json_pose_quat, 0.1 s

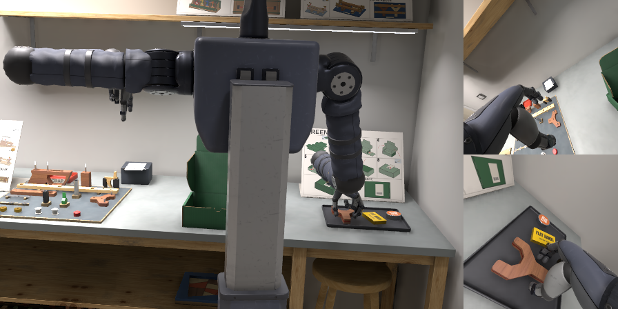R 479 -420 877, 0 1 -100, -17 -99 -1, 50, tips 15 15 125, 24 79 126, 6 79 125, -10 40 67, -21 39 60. L 457 361 1236, 18 0 -98, -98 4 -17, 76, tips 16 -1 124, 24 -92 125, 7 -92 125, -10 -41 66, -21 -39 60. Base. Camera -1219 166 1504, 97 -9 -23, -9 -100 3
{"right": {"position": [0.479, -0.420, 0.877], "rotation": [0.003, -0.996, 0.084, 0.000], "gripper": 0.050, "thumb": [0.015, 0.015, 0.125], "index": [0.024, 0.079, 0.126], "middle": [0.006, 0.079, 0.125], "ring": [-0.010, 0.040, 0.067], "little": [-0.021, 0.039, 0.060]}, "left": {"position": [0.457, 0.361, 1.236], "rotation": [0.063, -0.691, 0.718, -0.061], "gripper": 0.076, "thumb": [0.016, -0.001, 0.124], "index": [0.024, -0.092, 0.125], "middle": [0.007, -0.092, 0.125], "ring": [-0.010, -0.041, 0.066], "little": [-0.021, -0.039, 0.060]}, "base": [0.000, 0.000, 0.000]}

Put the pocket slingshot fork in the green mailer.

{"right": {"position": [0.479, -0.419, 0.869], "rotation": [0.003, -0.996, 0.084, -0.001], "thumb": [0.015, 0.014, 0.125]}, "left": {"position": [0.457, 0.362, 1.236], "thumb": [0.016, -0.002, 0.124], "middle": [0.006, -0.093, 0.125], "ring": [-0.010, -0.040, 0.065]}}
